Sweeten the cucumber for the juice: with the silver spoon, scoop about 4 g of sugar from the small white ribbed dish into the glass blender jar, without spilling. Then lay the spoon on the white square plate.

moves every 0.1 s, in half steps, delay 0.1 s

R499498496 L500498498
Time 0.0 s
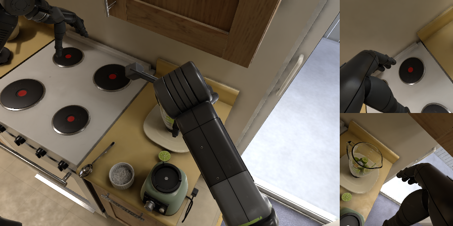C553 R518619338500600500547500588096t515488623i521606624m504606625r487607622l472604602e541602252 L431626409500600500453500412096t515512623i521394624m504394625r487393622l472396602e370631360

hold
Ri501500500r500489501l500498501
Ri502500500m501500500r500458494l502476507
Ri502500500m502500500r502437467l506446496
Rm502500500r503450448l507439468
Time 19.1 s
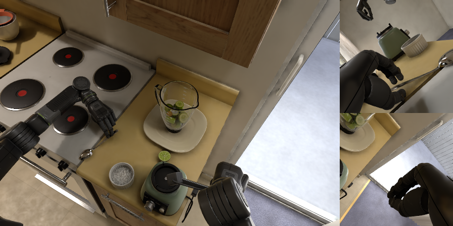C553 R543656305511599495541500591000t515542624i523550626m506550625r490542560l479540555e559632217 L451717382539581456446559561016t515469624i524438625m506438625r490460566l478461560e384689356

L507498493509500494500
L505500493506500497500
L503500495
L501500496
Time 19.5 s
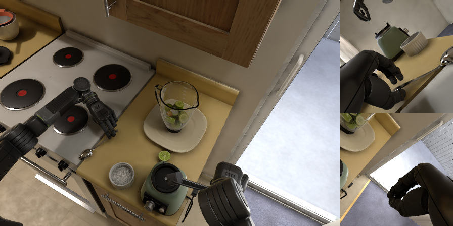C553 R543656305511599495541500591000t515542624i523550626m506550625r490542560l479540555e559632217 L453717382541582460448557564015t515468624i524438625m506438625r490459566l478461560e383690355

hold
L500500498
Lt500501501
hold
Lt500500501i500502500m500503500
L500500498502500502500t500496500i500504500m500505500
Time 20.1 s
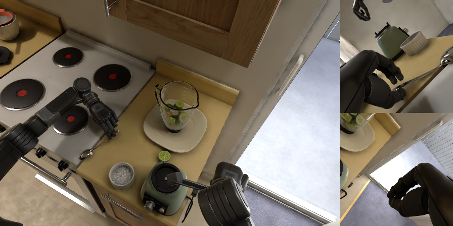C553 R543656305511599495541500591000t515542624i523550626m506550625r490542560l479540555e559632217 L454717381541582460448557564014t515467624i524438625m506438625r490459566l478461560e383690355

L500502498505500505500t500495500i500504500m500505500
L500502498505500503500t500495500i500504500m500505500
Lt500496500i500504500m500505500
L498500498t500496500i500505500m500505500
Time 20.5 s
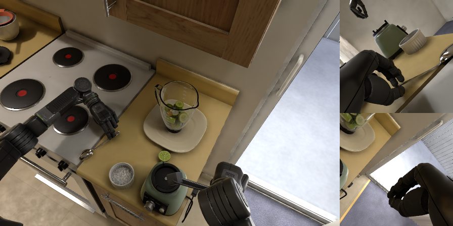C553 R543656305511599495541500591000t515542624i523550626m506550625r490542560l479540555e559632217 L454718381539584462447554565003t515462624i524443625m506444625r490459566l478461560e383690355

L498500498t499496500i500505500m500505500
L498500498m500501500
Lt500493498i499503499m500504498l501500499
Lt501487496i498505498m499507497r500500497l501500497
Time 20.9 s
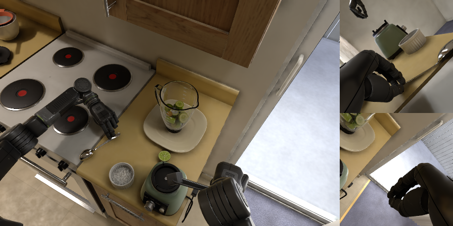C553 R543656305511599495541500591000t515542624i523550626m506550625r490542560l479540555e559632217 L454718381539584462447554565000t515458625i524448625m506448626r490459566l478461560e383690355

Lt501487495i498505498m499507497
L498494498t501494498i499502499m499504498r500500497
L498490498t501494498i500503499r500500497l500499498
L498484498t501493498m500504498
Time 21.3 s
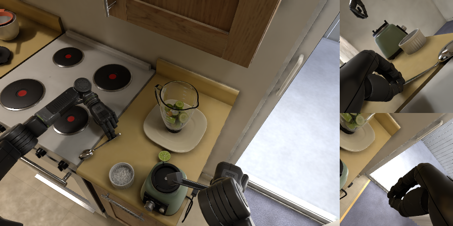C553 R543656305511599495541500591000t515542624i523550626m506550625r490542560l479540555e559632217 L454718381539584462447554565000t515456624i523448625m506449625r490460563l479461557e383690355

L498482498t501492497i499504499m500505498r500499498l500499498
Lt501490496i499505498r499499498l500499498
L500494500t501489496m500506497
Lt501488496i499506498r500499498l500499498
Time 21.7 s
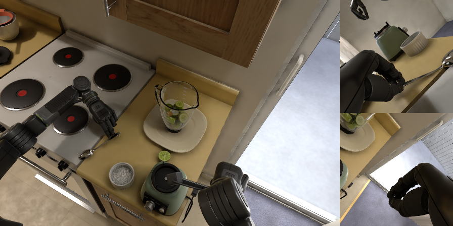C553 R543656305511599495541500591000t515542624i523550626m506550625r490542560l479540555e559632217 L454715381539584462447554565000t515456624i524449625m506449625r490459560l479459554e382690355

Lt501487495i498506498m499507497r500499498
L498498498t501486494m499507496r500499498
Lt501491496i499504498m499505497r500499497l500499498
Lt500498499i500501499m500502499r500499498
Lr500500501l501501501
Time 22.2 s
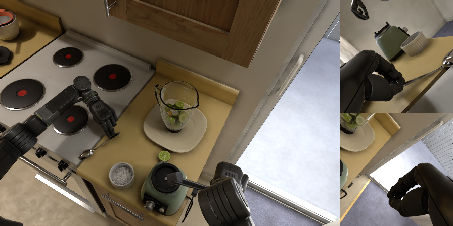C553 R543656305511599495541500591000t515542624i523550626m506550625r490542560l479540555e559632217 L454715381539584462447554565000t515455624i524448625m506450625r490458557l478458552e382690356

L500496498503500504500t500499499i499500500m499500500
L501492496508502511500t500505500i500495501m500495500r500503503l501502503
L505488495514502518500t500512500i501489501m500487500r500502506l501502506
L509484492519504525500t500515500i501492499m500487500r500501504l500501505
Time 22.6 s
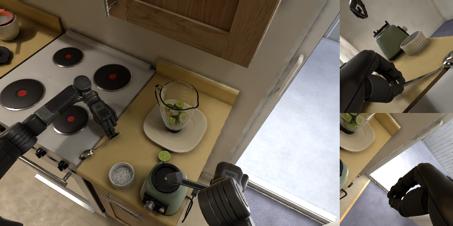C553 R543656306511599495541500591000t515542624i523550626m506550625r490542560l479540555e559632217 L454715381536586464445551566000t515458624i524447625m506448625r490458558l479459553e382689356

L511486492522504528500t500511500i500491499m500490500r500500503
L513490491524504530500i499495500m500496500r500500502l500500502
L513498493522504528500r500500502
L511504494519504525500r500500502e514476510
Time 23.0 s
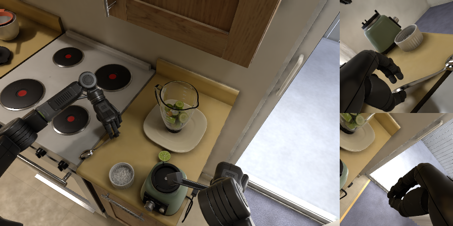C553 R543656305511599495541500591000t515542624i523550626m506550625r490542560l479540555e559632217 L456713381518595476439530574021t515471624i524436625m506435625r490460563l479461558e384685358

L507508495514502518500r500500502l500500501
L500514498
L496514501
L491510504500496500500
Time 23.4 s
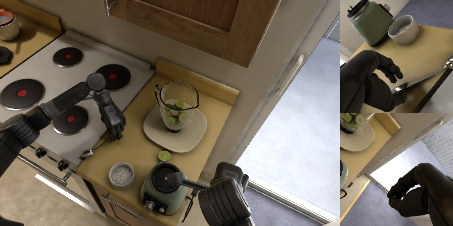C553 R543656305511599495541500591000t515542624i523550626m506550625r490542560l479540555e559632217 L457715380504599485438514577023t515472624i524434626m506435625r490460566l479461560e386682359

L487502509500490500500
L484498511500480500500
L482498514500474500500
L482498512500472500500
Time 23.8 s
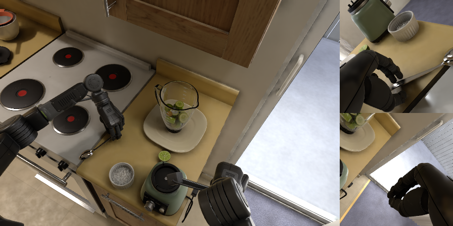C553 R543656305511599495541500591000t515542624i523550626m506550625r490542560l479540555e559632217 L455717382505599486432514572023t515472624i524434626m506435625r490460566l479461560e383683359

L481498510500472500500
L481498510500472500500
L483498507500478500500
L491498504500486500500
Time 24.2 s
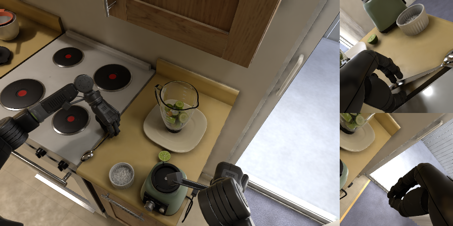C553 R543656305511599495541500591000t515542624i523550626m506550625r490542560l479540555e559632217 L452717384507599487419514557023t515472624i524435626m506435625r490460566l479461560e375685357

hold
L502498498500498500500
hold
hold
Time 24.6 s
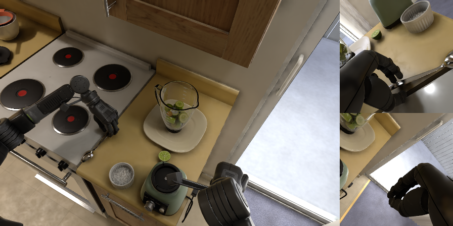C553 R543656305511599495541500591000t515542624i523550626m506550625r490542560l479540555e559632217 L451717385508599487416514552023t515472624i524435626m506435625r490460566l479461560e372685357

L500498498
hold
hold
L498498498
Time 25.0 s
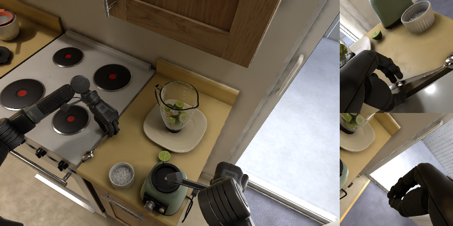C553 R543656305511599495541500591000t515542624i523550626m506550625r490542560l479540555e559632217 L451717385508599487416514552023t515472624i524435626m506435625r490460566l479461560e372686357

hold
hold
L500496498497502494500
L500496498493504487500
L500496500488506480500
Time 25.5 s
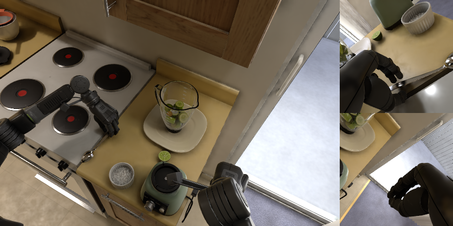C553 R543656305511599495541500591000t515542624i523550626m506550625r490542560l479540555e559632217 L452716385511598486417516553023t515472624i524435626m506435625r490460566l479461560e372686357

L498494502483508475500
L496494503480506471500
L495496505480502469500
L495498505480500469500
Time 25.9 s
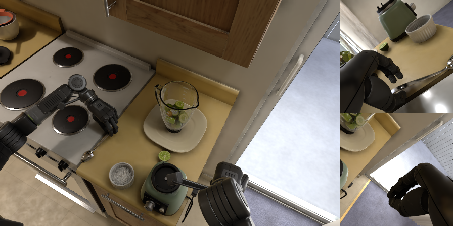C553 R543656305511599495541500591000t515542624i523550626m506550625r490542560l479540555e559632217 L452715385527593474424537553023t515472624i524435626m506435625r490460566l479461560e374689356

L494498503480500471500
L494500503480500471500
L494502503480500471500
L496500503483500475500
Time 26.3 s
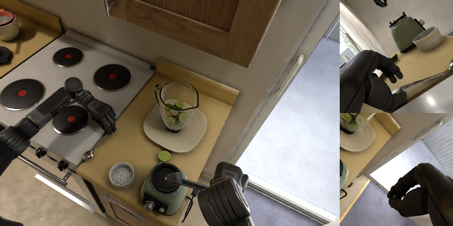C553 R543656305511599495541500591000t515542624i523550626m506550625r490542560l479540555e559632217 L452715386546580462434559546023t515472624i524435626m506435625r490460566l479461560e376693354

L496500503486500480500
L498498500491500487500
hold
L498498498
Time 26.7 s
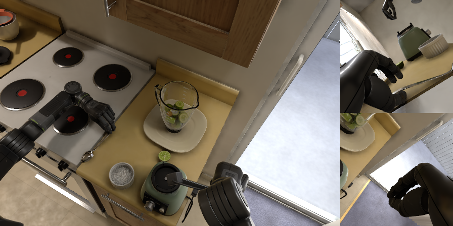C553 R543656306511599495541500591000t515542624i523550626m506550625r490542560l479540555e559632217 L452715386556570456442571540023t515472624i524435626m506435625r490460566l479461560e379695353

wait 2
L496502501t500497501i500503500m500503500
L494504501t500498500i500502500m500502500
L496504501t500493499i500505499m500504499r500500498l500500498
L498504500t500499500i500501500m500501500r499500500l501500500
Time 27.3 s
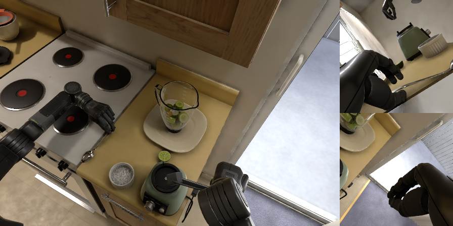C553 R543656305511599495541500591000t515542624i523550626m506550625r490542560l479540555e559632217 L452716386555571456442571540018t516470624i524437626m506437625r490460566l479461560e379695353

L502502498t500495499i500503499m500502499r500500499l500500499
Lt499501500i500499500m500500501r500500501l500500501
L501498496t500501500
hold
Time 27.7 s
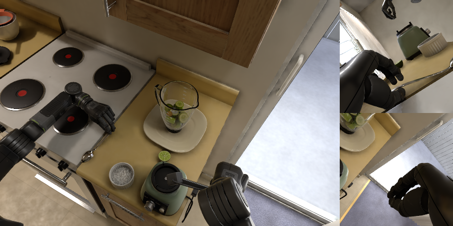C553 R543656305511599495541500591000t515542624i523550626m506550625r490542560l479540555e559632217 L452717386555571456442571540013t515467624i524439625m506438625r490460565l478461559e379695353

L500498498t500501501
hold
L500498498
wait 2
Lt500494500i500504501m500506500
L500500498
Lt500494500i500505500m500506500
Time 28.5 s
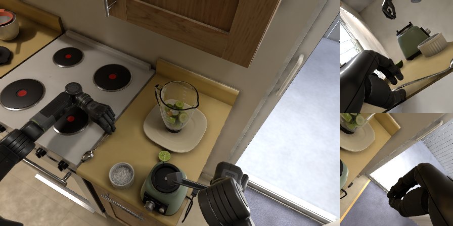C553 R543656305511599495541500591000t515542624i523550626m506550625r490542560l479540555e559632217 L452717386555571456442571540014t515467625i524438625m506439626r490460566l478461560e379695353

L500500498t500495499i500507499m500506499
L498500498t500500499i500507499m500506499
L498502498m500501499
Lt500496499i500501500m500502499
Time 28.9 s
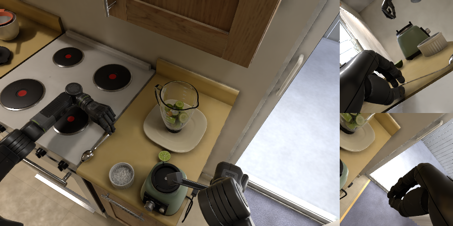C553 R543656305511599495541500591000t515542624i523550626m506550625r490542560l479540555e559632217 L453717386555571456442571540001t515462624i524446625m506446626r490460566l478461560e380695352

Lt501487497i499502499m500504498r500500498l501500498
Lt502481493i498505497m500508496r500500497
Lt502482493i498508496m499508495l501500497
Li498510496m499509496r500500497
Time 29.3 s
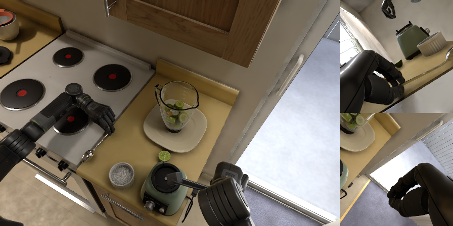C553 R543656305511599495541500591000t515542624i523550626m506550625r490542560l479540555e559632217 L452717386555571456442571540000t515459624i524447625m507447625r490460564l479461558e380695352

Lt501485495m499509496r500500497l501500497
Lr500500497
Lr500500497l500500498
Lt502484494r500499497l500500498
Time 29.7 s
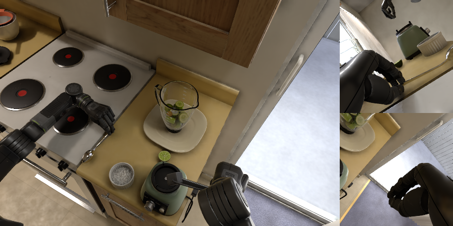C553 R543656305511599495541500591000t515542624i523550626m506550625r490542560l479540555e559632217 L453717386555571456442571540000t515459624i524447625m506447625r490460561l479461555e380695352

hold
Lr500499498l500499498
L498496498
L498490498
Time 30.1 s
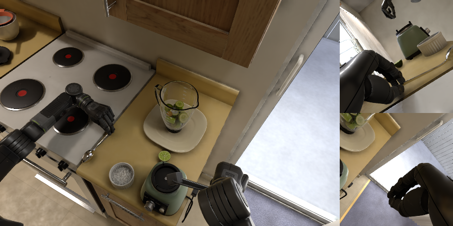C553 R543656305511599495541500591000t515542624i523550626m506550625r490542560l479540555e559632217 L453717386555571456442571540000t515459624i524447625m507447625r491459558l479460552e380695352

L499478496498498502500r499499499l500499499e484492503
L499462494499496504500
L496454491498490509500
L495452487496484513500r500498499l500499499
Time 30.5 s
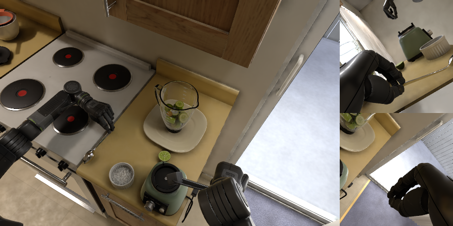C553 R543656306511599495541500591000t515542624i523550626m506550625r490542560l479540555e559632217 L453712385555572456440570539000t515459624i524448625m507447625r490458557l478459551e377694353

L494458481495480517500
L495468476494476522500
L497478472492472524500
L497482472492472524500
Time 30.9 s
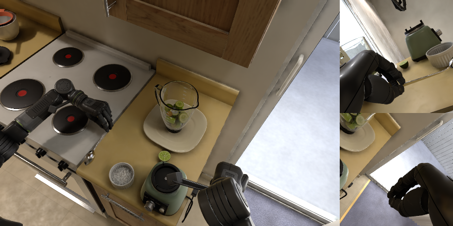C553 R543656305511599495541500591000t515542624i523550626m506550625r490542560l479540555e559632217 L452705381551577462426562526000t515459624i524448625m507447625r490457556l478458551e366695351

L495482473493472526500
L495482474491470526500
L497482474491470526500
L497484474492472524500
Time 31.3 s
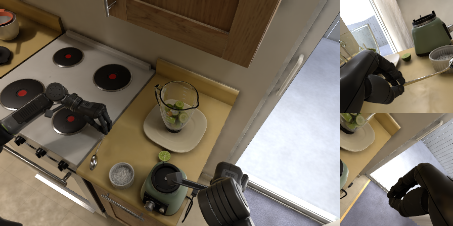C553 R543656305511599495541500591000t515542624i523550626m506550625r490542560l479540555e559632217 L451703376543584467412548506000t515459624i524448625m507447625r490457556l478458551e354693348

L497484474492472524500
L497484476493470526500
L497484476493470526500
L499482474493470526500
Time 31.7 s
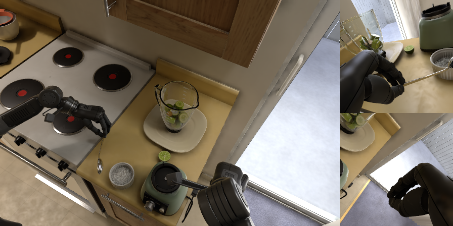C553 R543656305511599495541500591000t515542624i523550626m506550625r490542560l479540555e559632217 L451700371534589470406531486000t515459624i524448625m507447625r490457556l478458551e347687348

L499484474491472526500
L497482474491472526500
L497484476491470526500
L497484476493470526500
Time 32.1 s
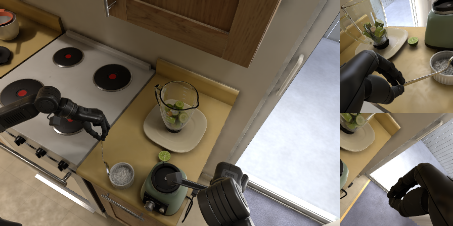C553 R543656305511599495541500591000t515542624i523550626m506550625r490542560l479540555e559632217 L450697366523593471407512465000t515459624i524448625m507448625r490457556l478458551e345681350

L499484476493470526500
L499484476493472526500
L497484476493472526500
L497484476493470526500
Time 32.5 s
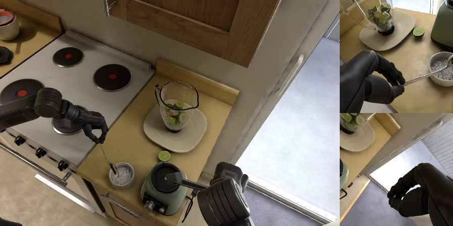C553 R543656305511599495541500591000t515542624i523550626m506550625r490542560l479540555e559632217 L449694361512595470416494447000t515460624i524448625m507448625r490457556l478458551e349676353

L497486474491470526500
L497484474491470526500e543472522
L497484476493472526500
L499484476493472526500
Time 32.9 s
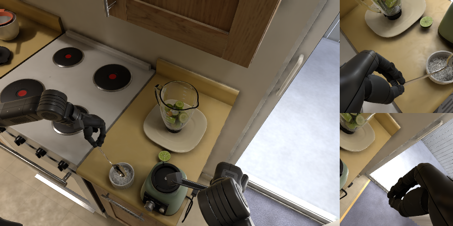C553 R543656305511599495541500591000t515542624i523550626m506550625r490542560l479540555e559632217 L449692356502594466431476431000t515460624i524448625m507448625r490457556l478458551e356672358

L499486476493472526500
L497486476493472528500e546460518
L496486478493472526500e540442515
L496484478493472526500e533432512
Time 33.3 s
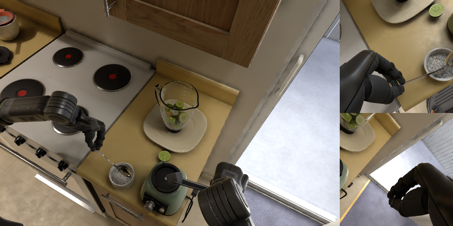C553 R543656305511599495541500591000t515542624i523550626m506550625r490542560l479540555e559632217 L448689351492592461452462421000t516460624i524448625m506448625r490457556l478458551e366666362

L495486476493470526500e532426508
L495486476493470526500e536430505
L495486476493472526500e533432502
L497486476491472526500m499506497e532430498
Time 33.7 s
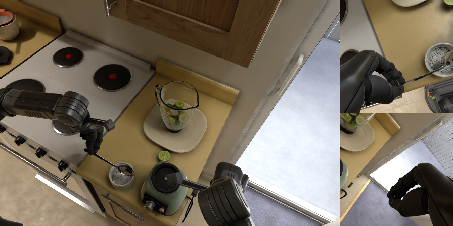C553 R543656305511599495541500591000t515542624i523550626m506550625r490542560l479540555e559632217 L447687346484587453478451416000t516460624i524448625m506448625r490457556l478458551e373651364

Re497490496 L496484478493472526500e533430494
L496488478493472526500e535436491
Re500508502 L493488477493472526500e533436490
L495484476492472524500e531434484
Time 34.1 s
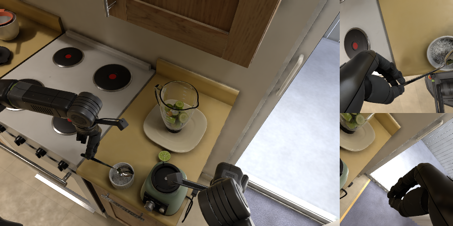C553 R543656305511599495541500591000t515542624i523550626m506550625r490542560l479540555e559631217 L447684341479581445504444417000t516460624i524447625m506448625r490457556l478458551e380638363

L493486477493470526500e531440482
L494486479493470526500e533442479
L494486479493472526500e532444477
L494486479492474524500e530452478
